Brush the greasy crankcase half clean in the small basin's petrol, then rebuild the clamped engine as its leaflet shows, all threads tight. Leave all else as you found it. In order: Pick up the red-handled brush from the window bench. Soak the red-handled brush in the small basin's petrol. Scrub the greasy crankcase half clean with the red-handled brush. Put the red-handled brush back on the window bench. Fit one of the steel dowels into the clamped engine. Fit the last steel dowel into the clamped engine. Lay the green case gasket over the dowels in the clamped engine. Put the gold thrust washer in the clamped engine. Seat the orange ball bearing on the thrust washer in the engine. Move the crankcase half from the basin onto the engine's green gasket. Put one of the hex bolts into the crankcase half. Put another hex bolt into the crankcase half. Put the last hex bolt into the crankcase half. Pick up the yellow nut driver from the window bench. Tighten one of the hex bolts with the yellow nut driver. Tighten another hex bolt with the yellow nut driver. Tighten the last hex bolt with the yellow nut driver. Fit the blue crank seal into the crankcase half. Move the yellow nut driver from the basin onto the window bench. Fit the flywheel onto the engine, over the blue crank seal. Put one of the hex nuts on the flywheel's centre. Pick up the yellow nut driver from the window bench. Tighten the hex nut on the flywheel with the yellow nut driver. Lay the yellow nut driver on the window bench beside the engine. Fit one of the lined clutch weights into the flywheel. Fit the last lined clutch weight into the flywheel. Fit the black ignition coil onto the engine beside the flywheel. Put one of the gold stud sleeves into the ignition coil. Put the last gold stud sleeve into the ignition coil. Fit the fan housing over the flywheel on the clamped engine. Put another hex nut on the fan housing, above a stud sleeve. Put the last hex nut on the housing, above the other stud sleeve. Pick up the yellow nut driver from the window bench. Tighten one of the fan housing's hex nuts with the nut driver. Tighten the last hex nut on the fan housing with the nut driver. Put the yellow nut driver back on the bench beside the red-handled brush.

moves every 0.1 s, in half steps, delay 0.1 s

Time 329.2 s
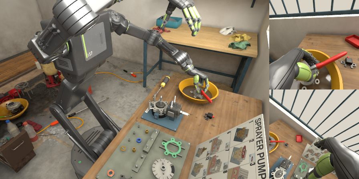C537 R538547404499600500587501451096t515488623i521606624m504606625r487607622l472604602e463525366 L594649445506586449400505496007t515461624i523439625m506439625r489457556l478458551e529604537

hold
L496498502
hold
hold
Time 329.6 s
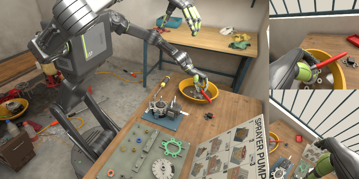C537 R538547404499600500587501451096t515488623i521606624m504606625r487607622l472604602e463525366 L594650447506586449400505496007t515461624i523439625m506439625r489457556l478458551e528603538

hold
L500466500506500501500
L504438502516502502500
L513440507526502503500
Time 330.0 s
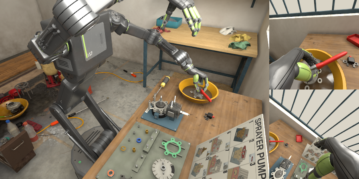C537 R538547404499600500587501451096t515488623i521606624m504606625r487607622l472604602e463525366 L594649447506586450400505496007t515461624i523439625m506439625r489457556l478458551e529602538

L521458512532502503500
L527466515534502501500
L528470517536502502500t504476489m500510495e528468461
L530476519536502504500
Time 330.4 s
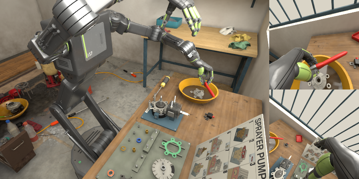C537 R538547404499600500587501451096t515488623i521606624m504606625r487607622l472604602e463525366 L598638451504596471400503498007t515461624i523439625m506439625r489457556l478458551e535595533

L528486517534502503500
L519508512526500501500
L510524505516500500500
L502518502508500499500
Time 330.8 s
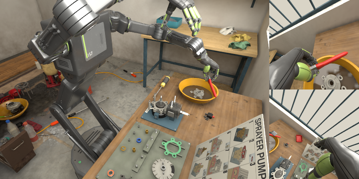C537 R538547404499600500587501451096t515488623i521606624m504606625r487607622l472604602e463525366 L605636455501600495400501500007t515461624i523439625m506439625r489457556l478458551e539591524

L498504500
hold
hold
L494472501498504498500
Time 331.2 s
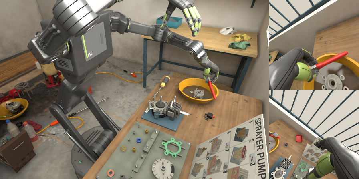C537 R538547404499600500587501451096t515488623i521606624m504606625r487607622l472604602e463525366 L605639456501600498400501500007t515461624i523439625m506439625r489457556l478458551e539592523

L485450509496508496500
L463462524493516489500
L442488536489524485500
L433506543488526485500e455492602
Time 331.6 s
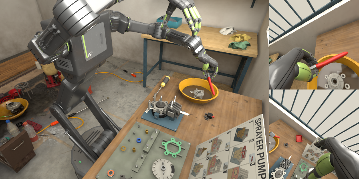C537 R538547404499600500587501451096t515488623i521606624m504606625r487607622l472604602e463525366 L602633458505600495400506507007t515461624i523439625m506439625r489457556l478458551e537590530

L431514543485526486500e450484599
L431518541485528486500
L433520541483528486500
L433518541483528488500
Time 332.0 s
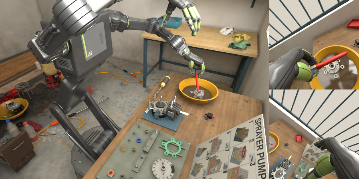C537 R538547404499600500587501451096t515488623i521606624m504606625r487607622l472604602e463525366 L588635467515597483405519525007t515461624i523439625m506439625r489457556l478458551e526587552

L435518544483526488500
L439520542483526490500
L444524536483524490500
L457532528485522492500
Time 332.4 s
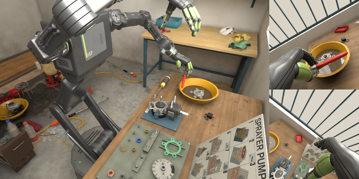C537 R538547404499600500587501451096t515488623i521606624m504606625r487607622l472604602e463525366 L575640476520593468415532541007t515461624i523439625m506439625r489457556l478458551e514578568

L470542517488518495500
L483530508494510497500
L492510501498504500500
hold
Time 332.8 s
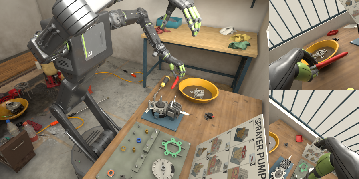C537 R538547404499600500587501451096t515488623i521606624m504606625r487607622l472604602e463525366 L568648480519589458422540548007t515461624i523439625m506439625r489457556l478458551e510577571

hold
hold
hold
hold
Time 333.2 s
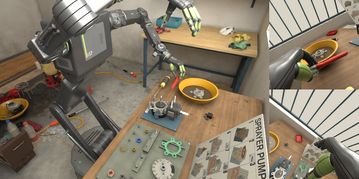C537 R538547404499600500587501451096t515488623i521606624m504606625r487607622l472604602e463525366 L568648480518589457422540549007t515461624i523439625m506439625r489457556l478458551e510577571

L500496500
hold
hold
L496514500498500498500
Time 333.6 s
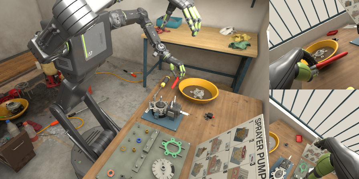C537 R538547404499600500587501451096t515488623i521606624m504606625r487607622l472604602e463525366 L568648480519589457422540548007t515461624i523439625m506439625r489457556l478458551e510577571

L496532500496500496500
L498540498496500496500
L500536498496500496500
L498528500496500496500
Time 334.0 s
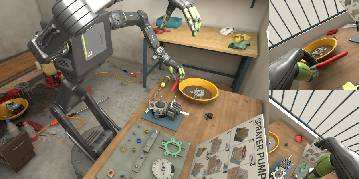C537 R538547404499600500587501451096t515488623i521606624m504606625r487607622l472604602e463525366 L568654480520587456423542548007t515461624i523439625m506439625r489457556l478458551e510582570

L496518500
L496508498
hold
hold
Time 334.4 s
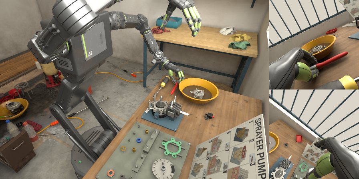C537 R538547404499600500587501451096t515488623i521606624m504606625r487607622l472604602e463525366 L568659480522586454424545547007t515461624i523439625m506439625r489457556l478458551e509587569

L498496500
hold
L498498500
L498500500
